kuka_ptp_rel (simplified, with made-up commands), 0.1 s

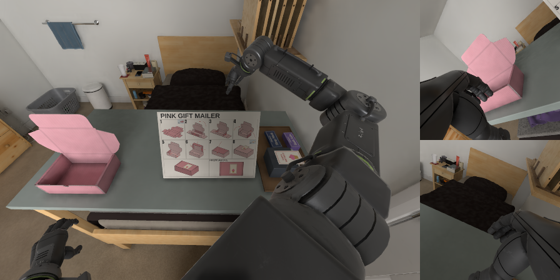R joints 22 84 -6 98 66 -70 63, 514 -518 1128, 26 25 -93, 69 -72 0, 65, tips 13 1 104, 18 79 105, 3 78 105, -10 79 102, -23 79 90. L joints -7 37 -21 137 1 -53 33, 442 149 947, 45 -12 -88, -85 23 -47, 55, tips 13 -6 105, 18 -73 105, 4 -73 105, -10 -74 102, -23 -75 92. Torso joints 773. Base. Head -42 46. Camera 112 -55 1444, 51 -46 -72, -67 -74 0

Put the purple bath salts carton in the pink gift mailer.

R: PTP_REL {A1 -1.07, A2 2.90, A3 -2.57, A4 -0.72, A5 0.78, A6 0.94, A7 3.73}
R: GRIP(65.8)
L: PTP_REL {A1 0.03, A2 0.02, A3 0.01, A4 0.01, A5 0.05, A6 -0.03, A7 0.00}
L: GRIP(54.9)
